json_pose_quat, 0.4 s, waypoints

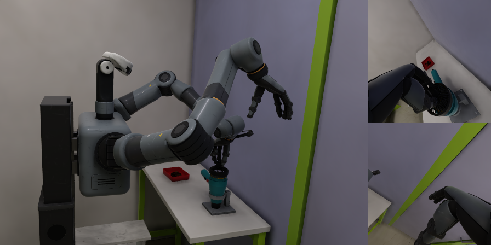R 540 -276 524, 0 0 -100, 100 0 0, 96, tips 17 -13 122, 29 106 123, 6 107 125, -18 107 121. L 562 85 232, 1 0 -100, 12 -99 0, 23, tips 17 -27 123, 25 -66 125, 6 -67 124, -13 -42 56. Base. Camera -50 -1192 717, 31 92 -22, 95 -31 6
{"right": {"position": [0.540, -0.276, 0.524], "rotation": [0.000, -0.707, -0.707, 0.000], "gripper": 0.096, "thumb": [0.017, -0.013, 0.122], "index": [0.029, 0.106, 0.123], "middle": [0.006, 0.107, 0.125], "ring": [-0.018, 0.107, 0.121]}, "left": {"position": [0.562, 0.085, 0.232], "rotation": [0.001, -0.998, -0.060, -0.004], "gripper": 0.023, "thumb": [0.017, -0.027, 0.123], "index": [0.025, -0.066, 0.125], "middle": [0.006, -0.067, 0.124], "ring": [-0.013, -0.042, 0.056]}, "base": [0.000, 0.000, 0.000]}

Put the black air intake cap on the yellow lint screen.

{"left": {"position": [0.563, 0.087, 0.225], "gripper": 0.009, "thumb": [0.020, -0.043, 0.119], "index": [0.024, -0.058, 0.123], "middle": [0.006, -0.059, 0.122], "ring": [-0.014, -0.043, 0.056]}}
